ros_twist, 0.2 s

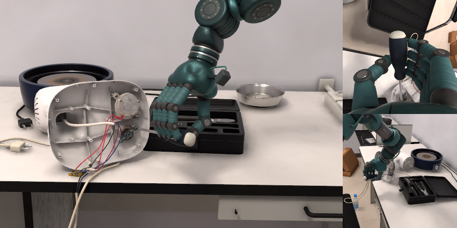R 418 382 128, -40 31 -86, -34 83 45, 24, tips 0 -23 145, 35 18 146, 12 19 146, -12 18 146, -35 16 146. Camera -571 403 510, 94 -1 -33, 0 -100 2

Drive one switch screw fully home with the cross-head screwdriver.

twist: {linear: {x: 0.001, y: -0.003, z: 0.002}, angular: {x: 0.00, y: 0.00, z: 0.00}}
gripper: {position: 0.009}
thumb: {thumb_x: 0.000, thumb_y: 0.000, thumb_z: 0.000}
index: {index_x: 0.000, index_y: 0.000, index_z: 0.000}
middle: {middle_x: 0.000, middle_y: 0.000, middle_z: 0.000}
ring: {ring_x: 0.000, ring_y: 0.000, ring_z: 0.000}
little: {little_x: 0.000, little_y: 0.000, little_z: 0.000}
